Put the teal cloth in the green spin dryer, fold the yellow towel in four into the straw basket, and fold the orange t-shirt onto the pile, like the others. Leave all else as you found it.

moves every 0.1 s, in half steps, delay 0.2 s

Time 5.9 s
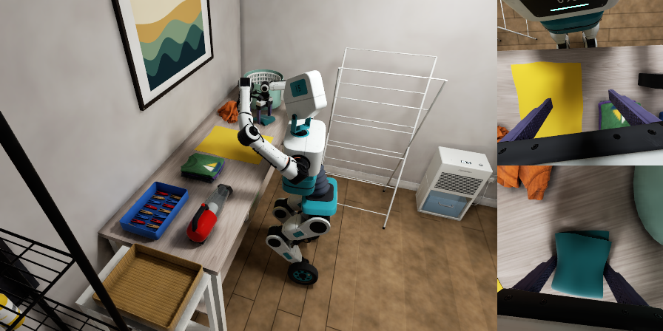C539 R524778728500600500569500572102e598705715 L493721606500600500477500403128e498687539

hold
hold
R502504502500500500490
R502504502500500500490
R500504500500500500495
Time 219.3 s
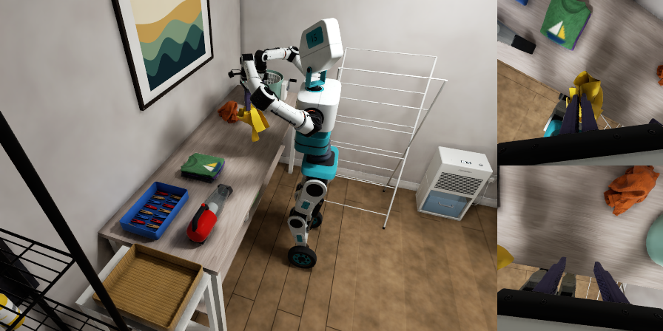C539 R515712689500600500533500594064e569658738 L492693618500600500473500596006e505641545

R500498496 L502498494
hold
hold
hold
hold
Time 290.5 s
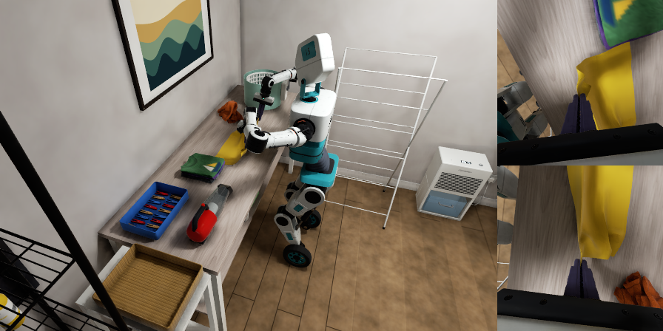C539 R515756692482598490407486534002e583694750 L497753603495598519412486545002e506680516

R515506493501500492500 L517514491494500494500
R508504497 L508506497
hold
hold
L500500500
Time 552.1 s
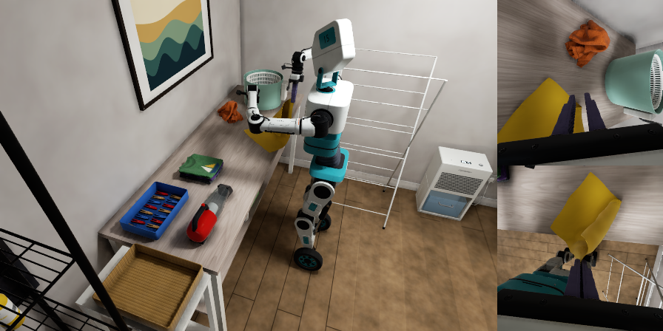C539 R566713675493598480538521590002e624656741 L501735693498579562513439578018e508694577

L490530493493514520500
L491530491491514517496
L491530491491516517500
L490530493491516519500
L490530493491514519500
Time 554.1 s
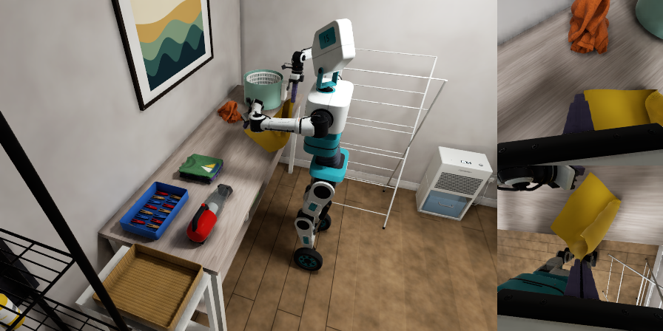C539 R566713675493598480538521590002e624656741 L489766685469585543579498561000e510697582

hold
hold
R496496500500498502500 L496496494500498496500
R494494500500494504500 L495492486501494490500
R490490499500490506500 L490486477503490484500
R486484499499488508500e504494498 L486482469506486478514
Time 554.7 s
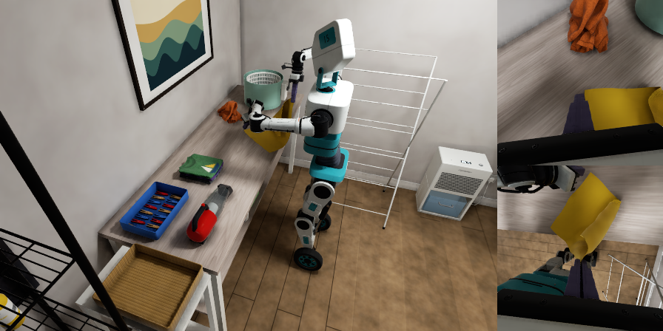C539 R566712675492598480537521590002e624656741 L489766684470585543579497561000e509696580

R482482499497484508500 L483480463506484474507
R482482499497484510500 L485478463506484472500
R482482499497484510500 L483478463504484472500
R482482499497484510500 L483478463504484474494
R484482499497484510500 L483478463506484474500
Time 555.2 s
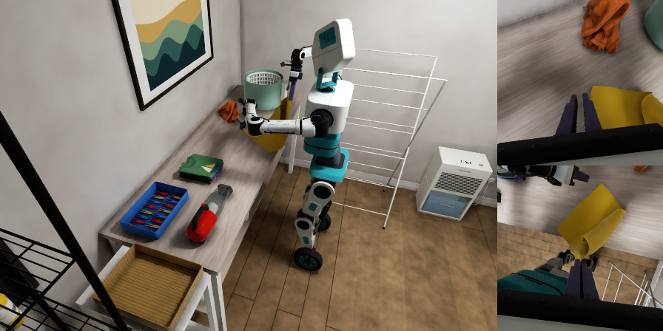C539 R561708674487596476522526594002e624656741 L484760674484589544565476572013e506696570

R484482499499484510500 L483478463504482472505
R482482497499484510500 L483476463504482472500
R482482499497484510500 L485476463506484474500
R482482499497484510500 L483478463506484474500
R480480497497484510500 L485478463504484472504
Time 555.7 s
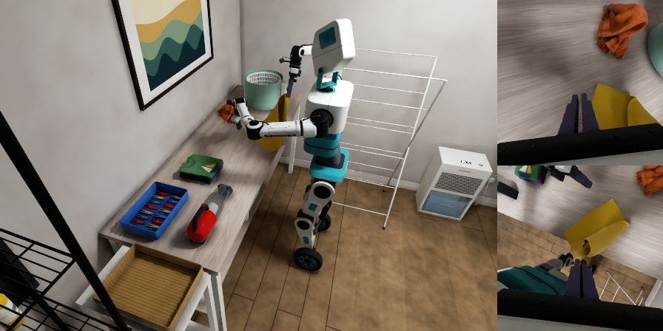C539 R557703674483595473506528596002e624656741 L480754665498589546547460579008e505696562

R476480494497482510500 L487480463504484472500
R472478492497482510500 L491484463506484474503
R469476490497482512500 L493486463506482474500
R465476490497482512500e486490495 L495484464504482472503
R465478492497480512500e484488493 L497484462504484472500
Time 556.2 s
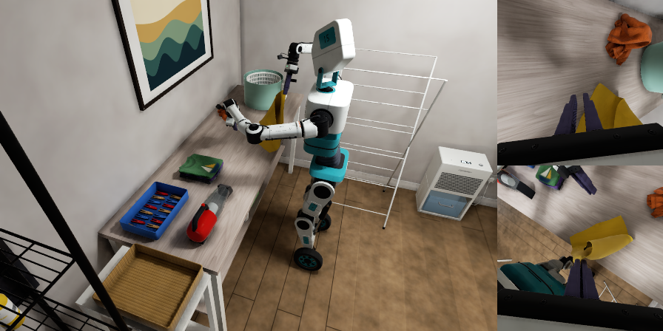C539 R551698673479592467488531594002e620655740 L477749655512585552523447582015e505697554

R465476492497480512500 L497486462506484474503
R465476488495482512500 L495486464506484474500
R467476488495482512500 L495484464504484472503
R467476490497480512500 L495484464504484472500
R465476492497480512500 L495484464506484472503
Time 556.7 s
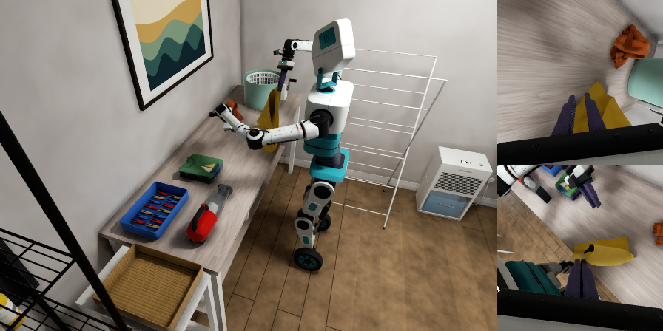C539 R540690670476588460466531589002e615653739 L475744644525577559492441580024e506699547

R465476490497482512500 L493486461506484472500
R467476490497482512500 L493484463506484474503
R467476490497482512500 L495484464504482474500
R465476490497482514500 L495484464504484474503
R465478490497480514500 L493484463506484472500
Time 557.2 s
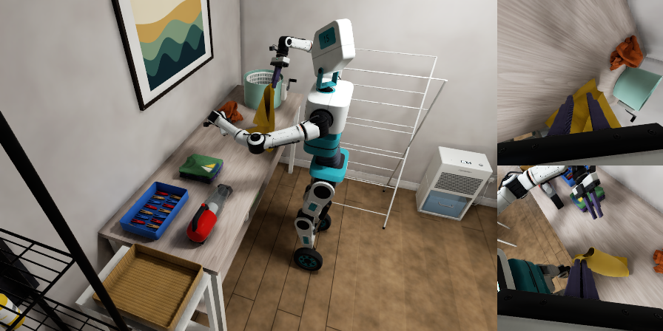C539 R532685667475585454449529581002e607652737 L473740635533567567467442575030e508701539

R467476490495480512500 L493484463506484472500
R465478490495482512500e473494488 L494484466506484474500
R465478488497480512500 L498486468504484474505
R463480485497480514500 L506490472504484472500
R459482485497480514500 L510494477506484472500
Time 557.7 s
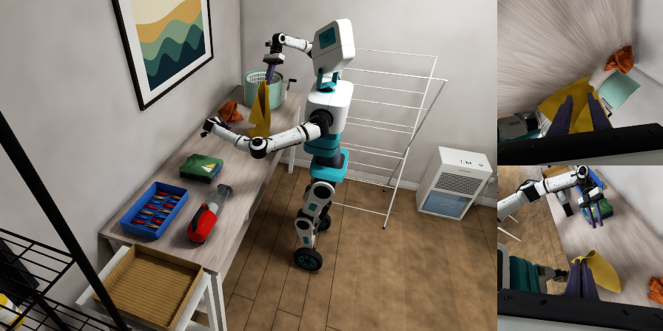C539 R521678664475580446430524568002e599651734 L472735624537554576440451564038e510703532

R457484485497478514500 L513494481506484474500
R459484485495478514500 L513494481506482474504
R459484485495478514500 L513494481506482472500
R457484485497478514500 L513494481506484472503
R457486485497478514500 L513496481506484474500
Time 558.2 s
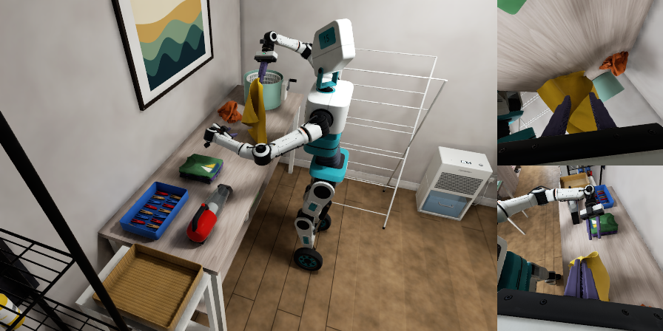C539 R511673660477575439417518553002e588653729 L475734619536542584422465551042e515706522

R457486485497478514500e462502471 L513496481506484474500
R459484485497478514500e462500467 L513494481506484472500
R459482485497478514500e457500461 L511494481506484472504
R459484485495480514500 L511496481506484474500
R463486485495482512500 L511496483506486476500
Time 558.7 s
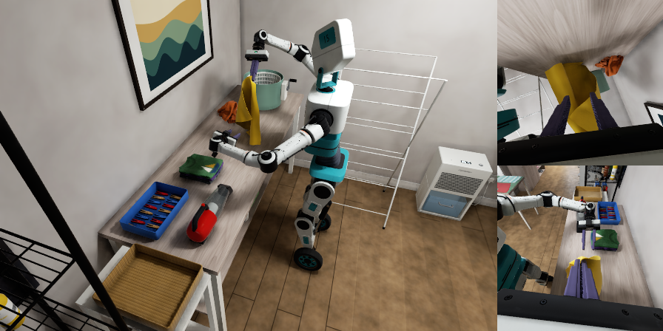C539 R498669656483571431405506531002e576653720 L478732613530527591407487535049e522708512

R473490490497486510500 L509498487503490482500
R482494493499490508500 L505498490503494488500
R492498497 L502498496
L502500500500500498504
hold
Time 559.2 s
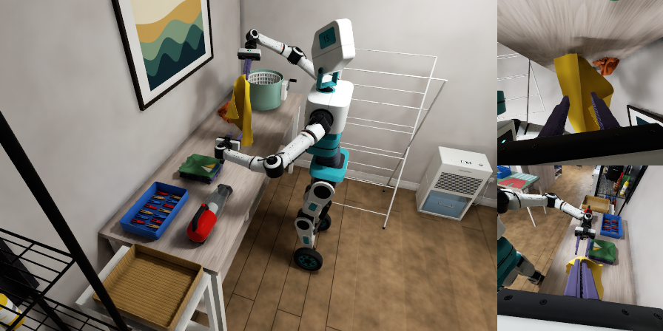C539 R492666654486568428402500519002e568654712 L480732610525520595403500526049e527709507

L500500500500500500500
hold
L500500500500500500497
hold
hold
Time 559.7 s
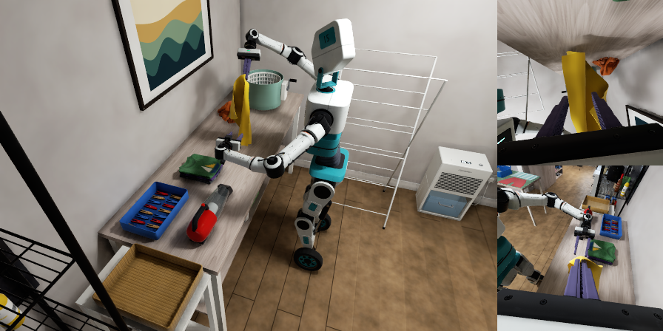C539 R492666654485568428402500519002e568654712 L480732610526520595403500526053e526709507

L500500500500500500507
hold
hold
hold
hold
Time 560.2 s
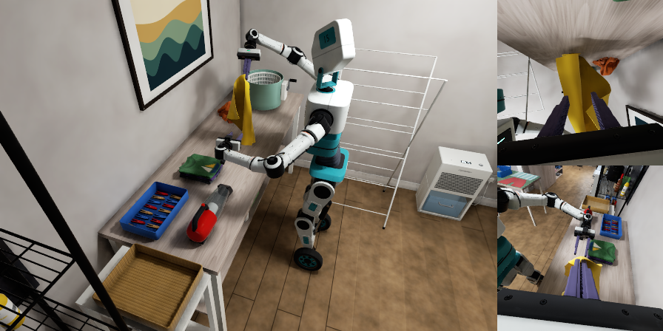C539 R492666654485568428402500520002e568654712 L480732610526520594403500526050e526709507

hold
hold
hold
hold
hold
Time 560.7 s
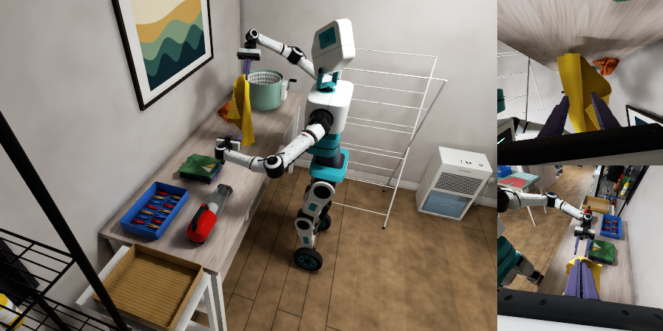C539 R492666654485568428402500520002e568654712 L480732610526520594403500526050e526709507

hold
hold
hold
hold
hold
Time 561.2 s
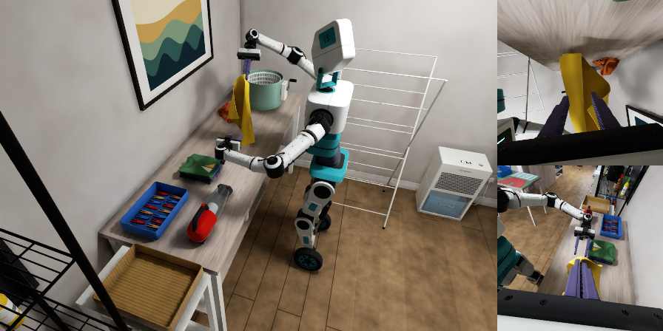C539 R492666654485568428402500520002e568654712 L480732610526520594403500526050e527709507

hold
hold
hold
hold
hold
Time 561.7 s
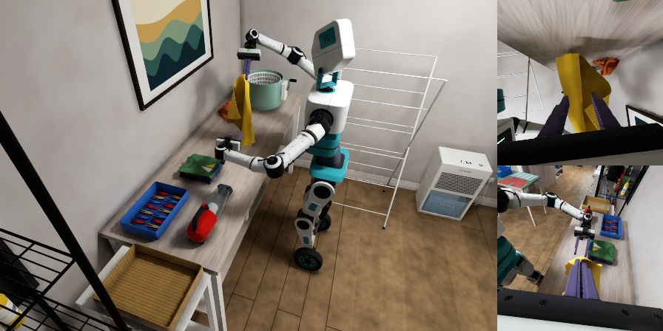C539 R492666654485568428402500520002e568654712 L480732610526520594403500526050e526709507

hold
hold
hold
hold
hold
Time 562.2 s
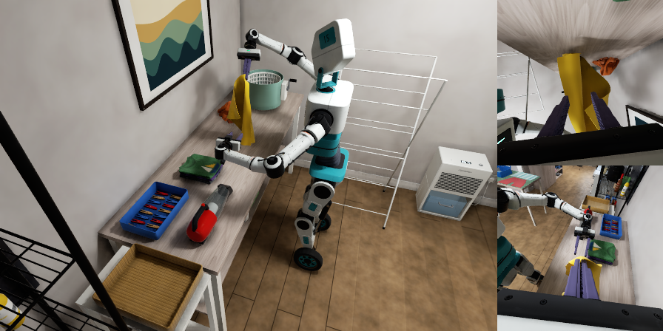C539 R492666654485568428402500520002e568654712 L480732610526520594403500526050e526709507

hold
hold
hold
hold
hold
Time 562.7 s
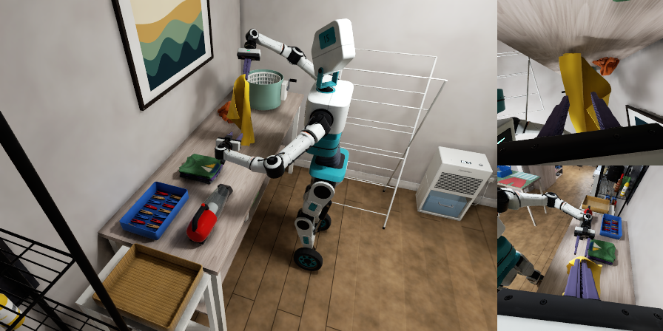C539 R492666654485568428402500520002e568654712 L480732610526520594403500526050e527709507

hold
hold
hold
hold
hold
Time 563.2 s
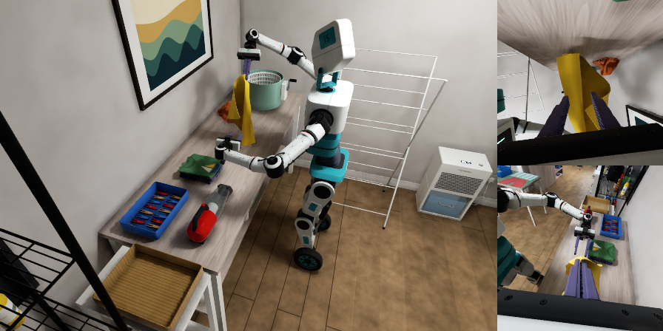C539 R492666654485568428402500520002e568654712 L480732610526520594403500526050e527709507

hold
L500498502
R500498500500502500500 L500496504500498500503
R500498498500506500500 L500494506498496500500
R500500498500510500500 L500490506498496502500
R500500498500512500500 L499488510498494502500
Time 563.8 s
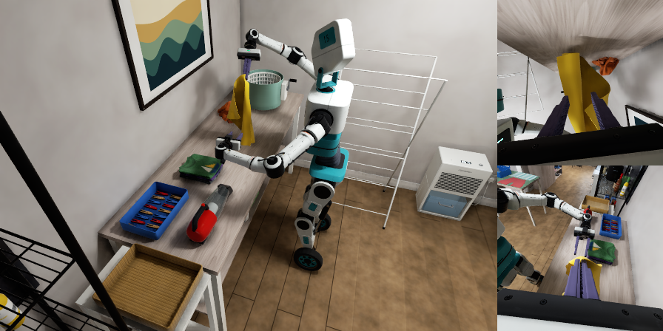C539 R492666654484568429402500522002e569654713 L480731611524521595403500525050e527708506

R502500500500514500500 L499486514496494500500
R502498498498518500500 L499484516496492500500
R502498498498518500500 L497482516496492500500
R502498498500518500500 L499482518496492500500
R502498498500520500500e529486518 L499482518496492500503
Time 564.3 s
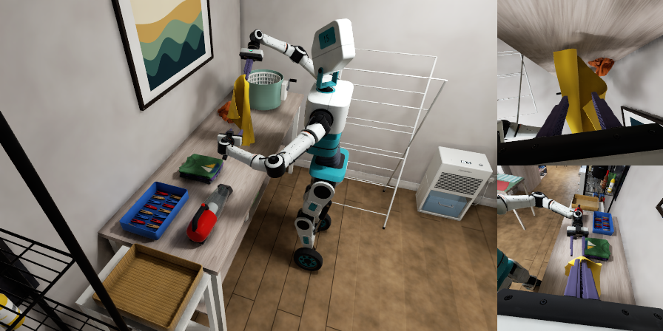C539 R492666653474568431406500535002e574653719 L480727614518524595402500519053e527706505

R502498498500520500500 L499484516496492502500
R504498498500518500500 L497482516496492502500
R502500498500518500500 L497482516496492500495
R502500498500518500500 L499482518496492500494
R504500498500518500500 L499482518496492500500
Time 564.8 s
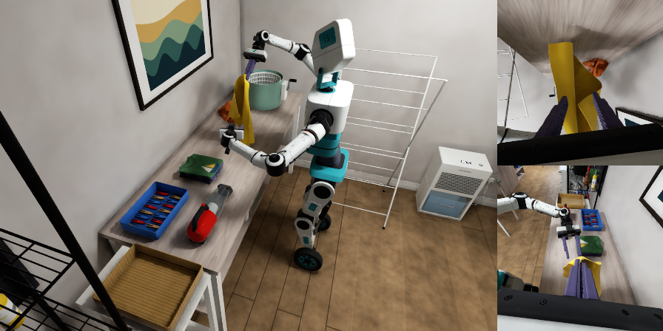C539 R493666652461568438415500553002e581650723 L479721620510528595401501510056e527703504

R504498500500520500500 L499482516496492500504
R502498500500520500500 L499482516496492500500
R502498498500518500500 L497482516496490502500
R502500498500518500500 L497484516496492502500
R504500498500518500500e522478498 L499482516496492500500
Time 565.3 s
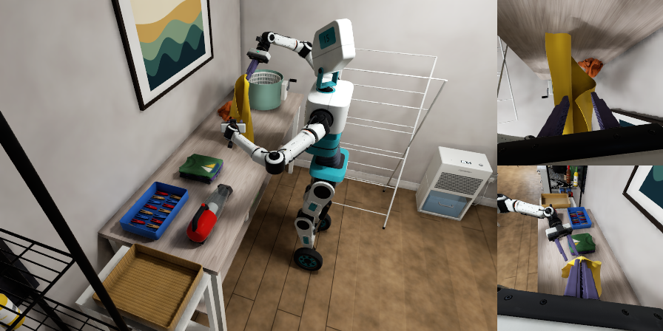C539 R494666652452568445425500566002e587647725 L479717624503532595400501503050e527700504

R504500498500520500500 L499482518496492500500
R504498500500520500500 L499482516496492502503
R502498500500518500500 L499484516496492502500
R502500500500516500500 L499484514496492500500
R502500498500512500500 L499488512496494500500
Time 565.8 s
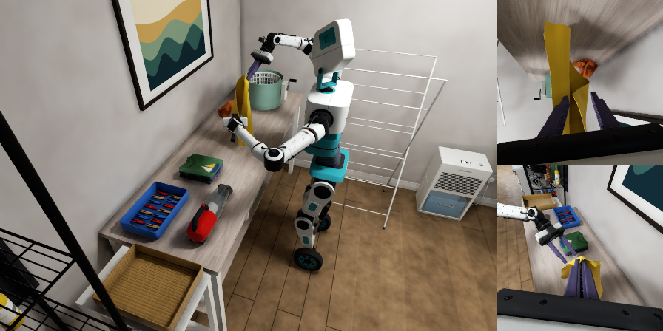C539 R494666652443568454438500578002e592642724 L478712628496535593400500495050e525696505

R502500500500510500500 L499488510498496500503
R502498500500508500500 L500494506500498500495
L498496504500498500500
R500500498500502500500
hold
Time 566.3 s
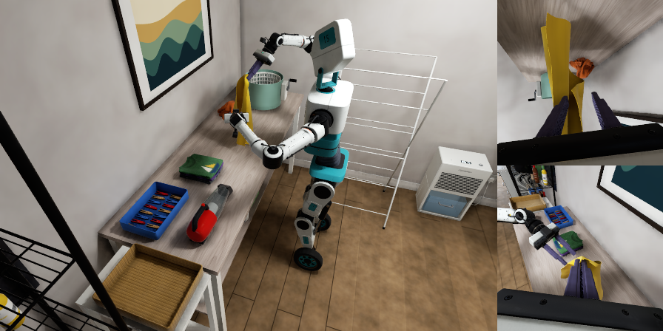C539 R495665652439568459445500583002e594639723 L478710631492537593400500492050e524694505

R500500500
hold
hold
hold
hold
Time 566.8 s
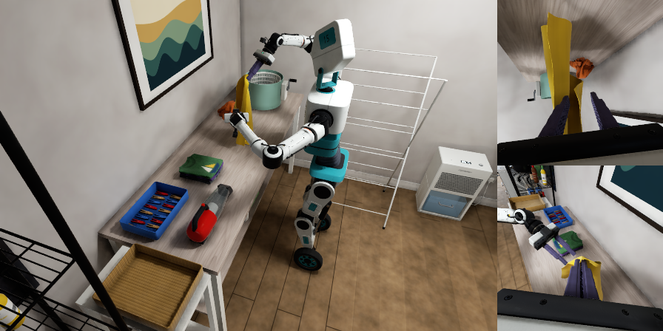C539 R495666651439568460445500584002e594639723 L478710631492537592400500491048e524694505

hold
hold
hold
hold
hold
hold
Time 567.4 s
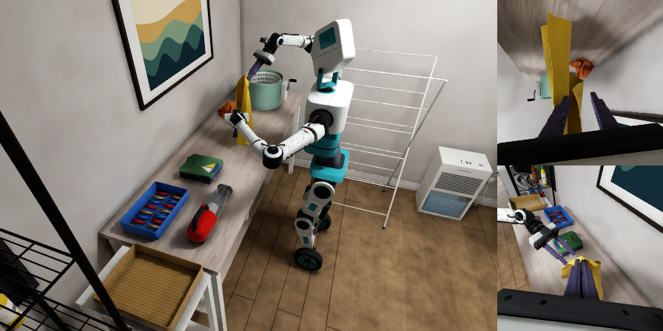C539 R495666652439568460445500584002e594639723 L478710631492537592400500491048e524694505

hold
hold
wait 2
L504504504498496500503
L507506511498490500497
L509508515496486500500
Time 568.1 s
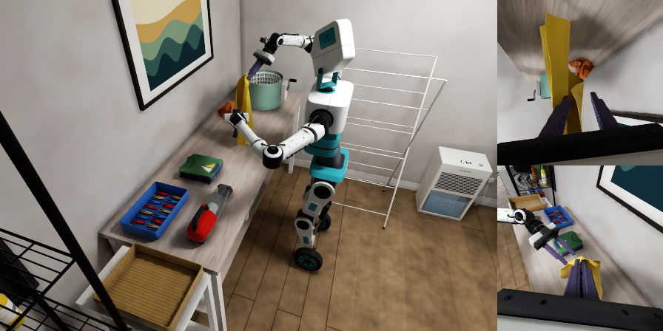C539 R495666651439568460445500584002e594639723 L478710631491538592400500490048e524694505

L511510517496486500492
L513510517496486500500e496468502
L513508515498486500500e496460502
Re500498500 L509504509e498462502
L504502504e500462502
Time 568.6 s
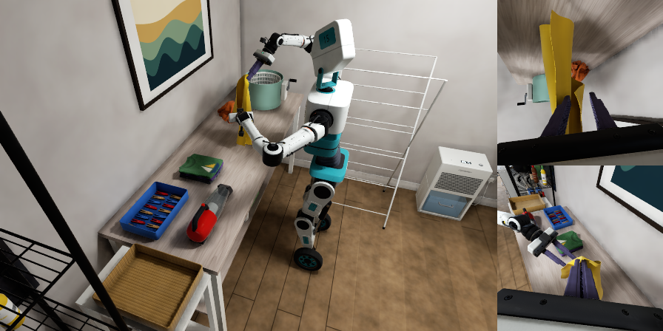C539 R495666652439568460445500584002e594639723 L481713635480540589402500479043e523687505

Le500462502
Le502462500
Le502462502
Le502464504
Le502464506
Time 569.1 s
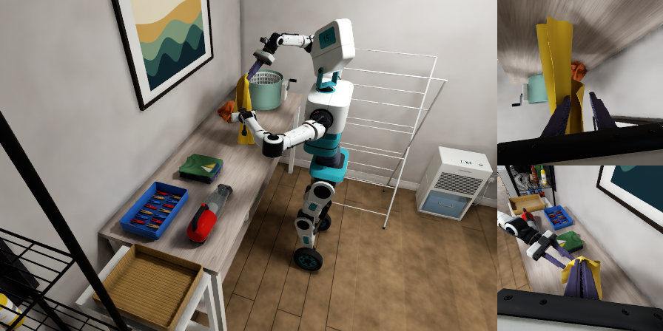C539 R495666652439568460445500584002e594639723 L482713636478540589403500476043e524677506

Le501466508
L500500500500498500500e504468504
Le504470504
Le501474508
Le501476508
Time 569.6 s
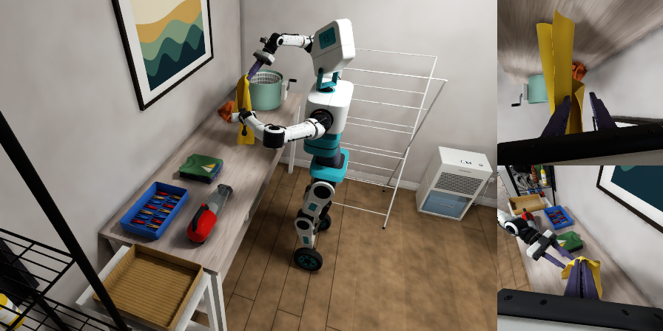C539 R495666652439568460445500584002e594639723 L482713636478540589403500476043e524668508

Le502480506
Le502482506
L500500500500500500497
L501506510498498500500
L500512522498494500492
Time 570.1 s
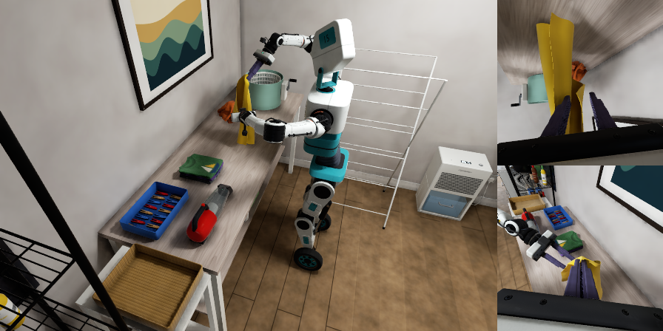C539 R495666652439568460445500584002e594639723 L482713636478540589403500476043e524663510

L498516532
L493518538500496500497
L490516535
L490512527500500500500
L495506516
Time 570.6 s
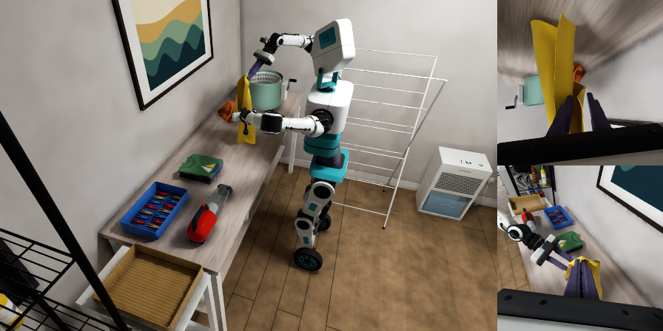C539 R495666652439568460445500584002e594639723 L481717643475541588404500472032e520657520

hold
L500500500
hold
hold
L500500500500500500468
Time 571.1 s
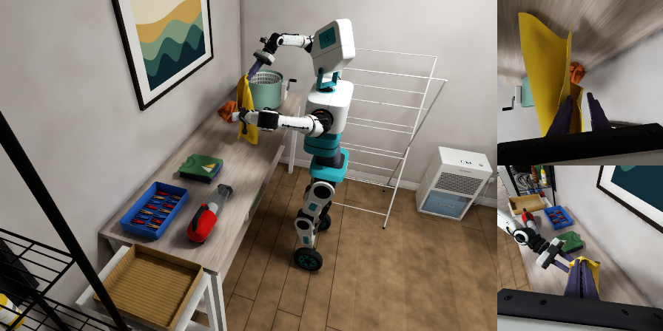C539 R495666651439568460445500584002e594639723 L480718646475541588404500473032e518658522

hold
hold
hold
hold
hold
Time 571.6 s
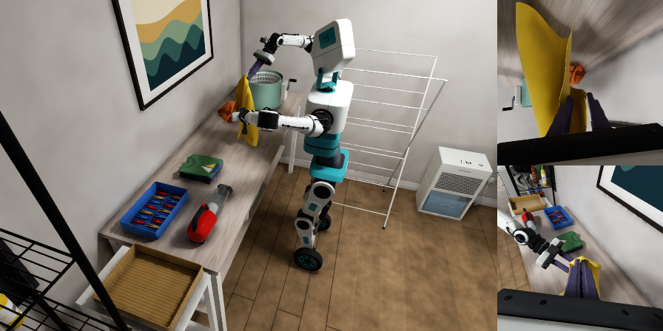C539 R495666652439568460445500584002e594639723 L480718646475541588404500473013e518658522

hold
hold
hold
hold
hold
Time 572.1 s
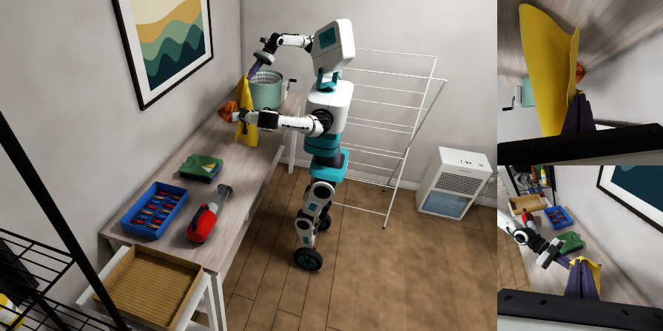C539 R495666652439568460445500584002e594639723 L480718646475541588404500473002e518658522

hold
hold
hold
hold
hold
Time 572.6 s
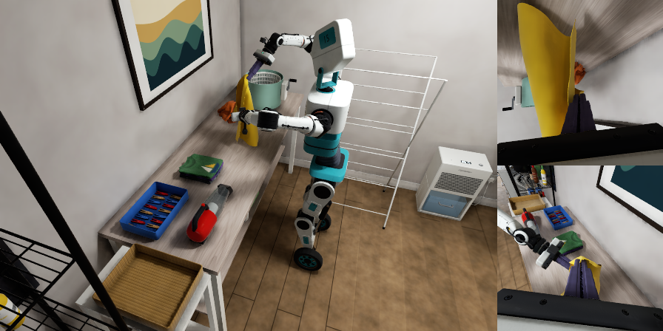C539 R495666652439568460445500584002e594639723 L480718646475541588404500473002e518658522

hold
hold
hold
hold
hold
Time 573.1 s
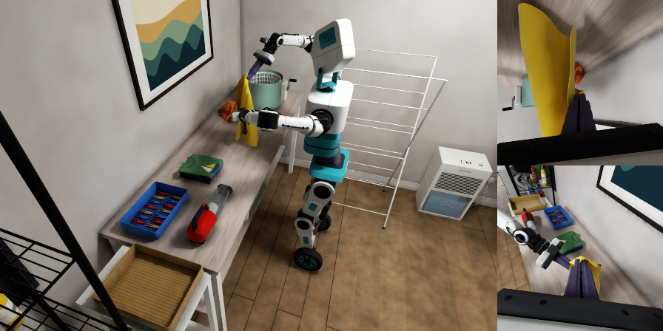C539 R495666652439568460445500584002e594639723 L480718646475541588404500473002e518658522

hold
hold
hold
hold
hold
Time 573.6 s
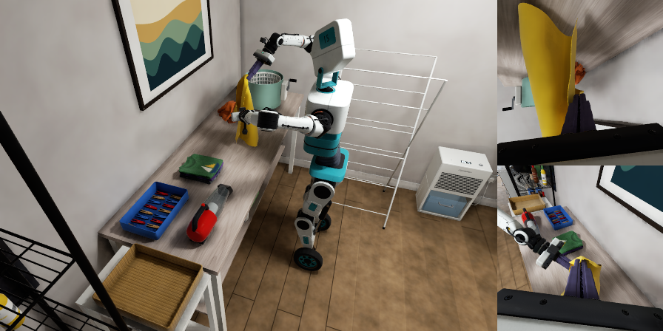C539 R495666652439568460445500584002e594639723 L480718646475541588404500473002e518658522

hold
L498498496498502500500
R502500496500502498500 L497496492498506500500
R505500492498502496500 L495494484496514500500
R507500488496502496500 L494494476496518500500e502554464
R507500488496502496500 L492492467494522500500
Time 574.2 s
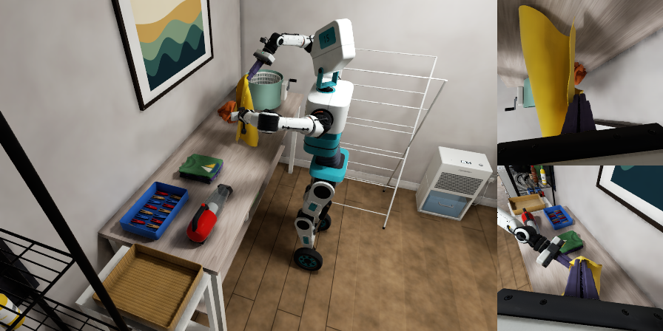C539 R495666651439569460446501584002e594639723 L479717644480543588403499478002e518663519

R509500489496502496500 L492490467494524500500
R509500489496504496500 L490490465492524499500
R509502487496504494500 L490490465492526499500
R509502487496502494500 L492490465492526499500
R507500486494502494500 L492490467494524500500
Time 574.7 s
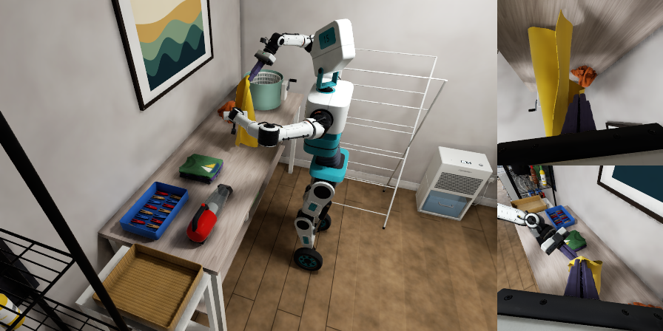C539 R498666647441570459448507585002e593638721 L477715635499548587400499499002e519672514

R509500485494504494500 L490488469494524502500
R511502483494504494500 L488488469494524504500
R513502479493504491500e503488492 L486484473497522508500
R516502477491504489500 L484480477499520512500
R518502473493506489500 L479478479499520516500
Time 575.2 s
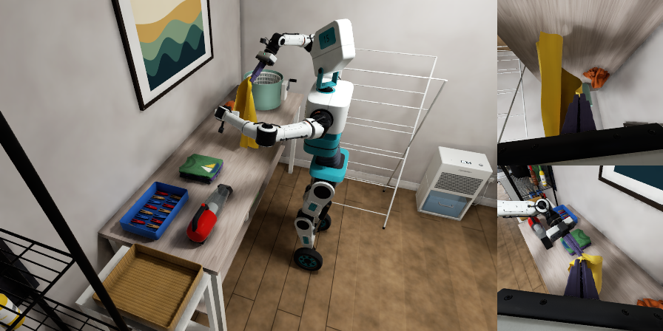C539 R501666642445571456452516586002e593636720 L473710626517553583403495524002e516673517

R520502471491506489500 L477480480499520518500
R518502471491506487500 L479480483501518518500
R518502471491506487500 L479478483501518516500
R518502471491506489500 L477478480501518516500
R520502471491506489500 L479478481501518518500
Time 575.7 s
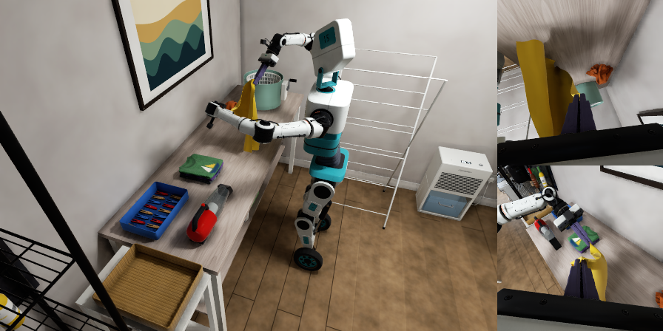C539 R505667635450573454459527587002e592634717 L468705621523556580410482539002e513672523

R520500471491506487500 L479478483503518518500
R518500471491506487500 L481476485503520518500
R516502473491506489500 L483478489503518518500
R518502473491506489500e501492490 L486478493503516520500
R520502471491506489500e501490488 L492476495505516520500
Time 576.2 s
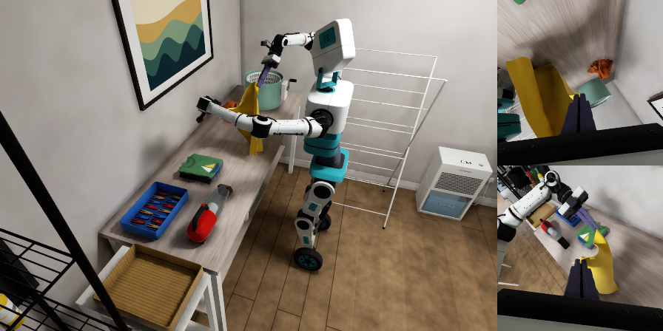C539 R510667627455574451468538587002e591632714 L462699616527558577422466553002e510670531

R518502471491504487500e499492490 L494474498505516520500
R516502473491504487500e497494492 L494474498505514520500
R518502473491506489500e499496492 L492474499505514520500
R520502471491506489500 L494474500507516519500
R518502473491506489500 L494474500507516519500
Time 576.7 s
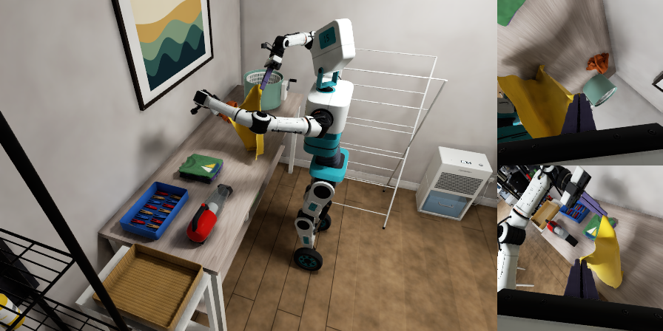C539 R515668620460575446477549584002e591630712 L460692615527560575439450562002e510667535

R516500473491506489500 L492476499505516520500
R518500473491506489500 L494476498505516520500
R518502473491506489500 L496474500507514521500
R518502471491506487500e484508497 L496474500507514521500
R518502471491506487500e484508497 L500476500505516520500
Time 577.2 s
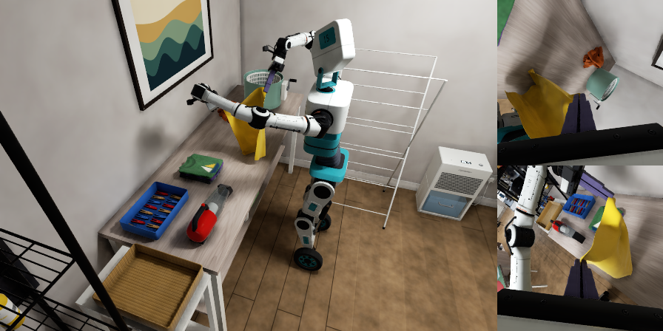C539 R520668612465574442488557581002e590629709 L459685615527561575459437566002e509665541

R516502475491506489500e490502495 L504478500505516518500
R518502473491504489500e488504497 L508480501505516518500
R518502473491504489500e484510499 L512482501505516518500
R516502473491506489500e488508497 L514482501505516520500
R516502473491506489500 L514482501507516521500
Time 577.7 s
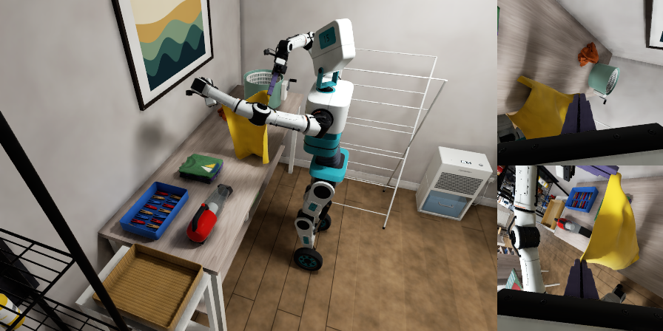C539 R525669605469572438498565576002e586631709 L460679615527562574481428567002e510662543

R518502473493506489500 L514482501507516519500
R518500475493506489500e490502495 L514482501505516518500
R518500475491506489500e484510499 L516482503505516518500
R518502475491504489500 L514482503505516518500
R516502475491504489500 L514484501505516518500
